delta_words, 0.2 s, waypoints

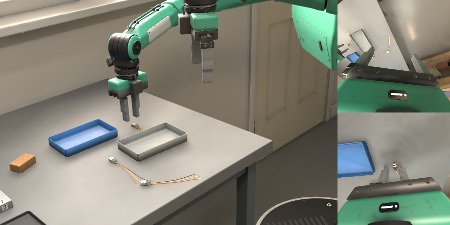R -139 594 1285, 0 100 0, 70 0 71, 28. L 54 341 964, 0 100 0, 13 0 -99, 110. Camera 631, -2 42 91, 100 5 0

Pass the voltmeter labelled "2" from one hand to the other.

R down 10 away 2 cw 1 open 1 L right 0 tipaway 0
